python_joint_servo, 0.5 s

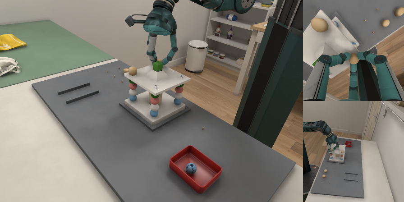R joints -23 3 106 24 -78 143, 401 183 155, -1 -1 -100, -47 -88 1, 20, tips 0 -18 151, 16 9 152, -17 10 152. Torso joints 836. Base. Camera 425 835 429, -1 -83 -56, -100 -2 5
arm.servo_j([-0.401, 0.059, 1.852, 0.421, -1.360, 2.494])
arm.gripper.move(0.020)
arm.move_thumb(0.000, -0.018, 0.151)
arm.move_index(0.016, 0.009, 0.152)
arm.move_middle(-0.017, 0.010, 0.152)
torso.move(0.836)
base.move(0.000, 0.000, 0.000)

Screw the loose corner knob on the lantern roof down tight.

arm.servo_j([-0.423, 0.037, 1.878, 0.348, -1.308, 2.608])
arm.gripper.move(0.026)
arm.move_thumb(0.000, -0.021, 0.152)
arm.move_index(0.019, 0.011, 0.152)
arm.move_middle(-0.019, 0.011, 0.153)
